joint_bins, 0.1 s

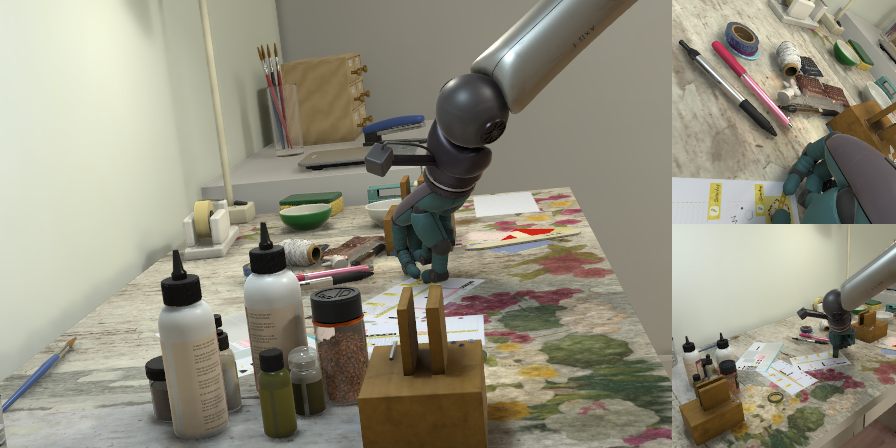R joints -52 72 32 66 91 -47 -82, 369 602 -4, 0 0 -100, 91 41 0, 6, tips 17 32 106, 18 61 107, 7 44 75, -10 40 66, -21 39 59. Torso joints 645. Camera -756 688 300, 98 1 -19, -1 -99 -12

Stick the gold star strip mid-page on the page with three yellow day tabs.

128 128 128 128 128 128 128 15 128 128 128 128 128 128 128 128 128 128 128 128 128 128 128 128
